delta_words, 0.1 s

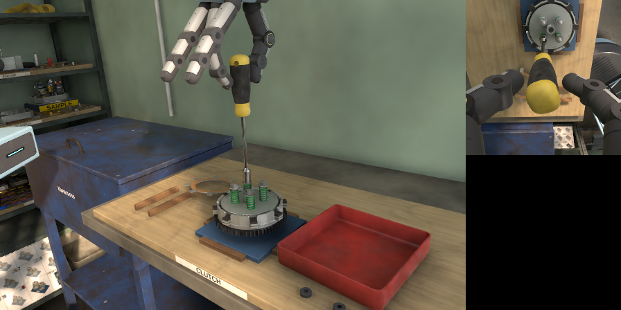R 8 64 616, 0 100 0, -72 0 -70, 42, tips 0 -34 176, 30 124 157, 0 31 178, -30 125 157. Camera 371, -2 32 95, 100 7 0

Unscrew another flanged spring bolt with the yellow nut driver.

R left 1 cw 22 close 7t500505500i500500500m500495500r500499501
